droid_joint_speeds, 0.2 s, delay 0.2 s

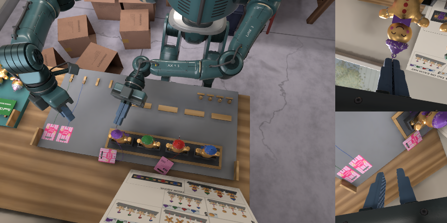R joints 102 50 -90 68 93 -85 43, 601 -360 216, 28 8 -96, 38 91 19, 20. L joints 71 -16 -88 67 -9 -72 87, 581 -213 168, 96 -20 -17, 20 98 -1, 1. Torso joints 329. Base. Camera 733 -22 746, -35 -6 -94, -17 98 1

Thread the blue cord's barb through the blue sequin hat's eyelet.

[-0.08, 0.44, -0.06, 0.61, -0.19, -0.06, 0.85, 0.82, 0.00, 0.00, 0.00, 0.00, 0.00, 0.00, 0.00, 1.00, 0.000, 0.000, 0.000, 0.00]
